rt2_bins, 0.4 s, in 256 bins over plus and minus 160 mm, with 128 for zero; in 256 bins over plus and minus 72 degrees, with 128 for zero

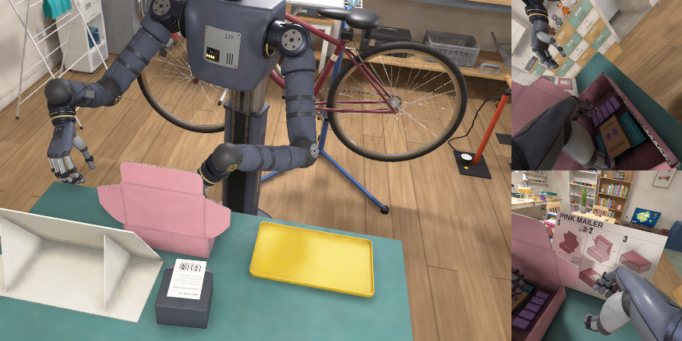R 638 -134 185, -9 45 -89, 98 21 1, 45, tips 15 17 124, 21 77 126, 4 77 125, -12 77 122, -27 81 109. L 554 124 91, 14 3 -99, -25 97 0, 85, tips 15 3 124, 21 -97 125, 4 -96 125, -13 -97 122, -28 -97 106. Base. Camera 1345 619 969, -74 -28 -62, -41 91 7

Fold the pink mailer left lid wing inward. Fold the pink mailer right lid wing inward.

0 147 140 126 156 134 127 171 128 131 128 128 127 128 128 126 128 128 126 128 128 125 128 111 150 157 116 135 142 30 128 128 128 128 128 128 128 128 128 128 128 128 128 128 128 128 128 128
